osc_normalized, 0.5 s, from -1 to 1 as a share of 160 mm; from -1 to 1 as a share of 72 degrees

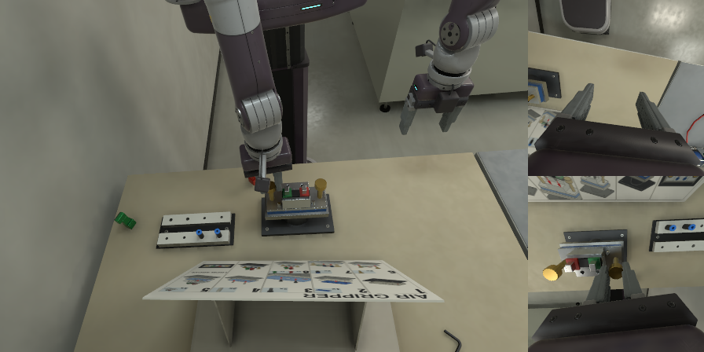R 452 -77 151, -1 0 -100, 4 -100 0, 25. L 386 280 192, 1 0 -100, 12 99 0, 76. Base. Camera 837 -75 719, -59 -2 -81, 11 99 -10

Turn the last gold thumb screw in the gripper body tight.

[-0.002, -0.006, 0.000, 0.003, -0.005, -0.180, 1.00, 0.000, 0.000, 0.000, 0.000, 0.000, 0.000, -0.61, 0.000, 0.000, 0.000]
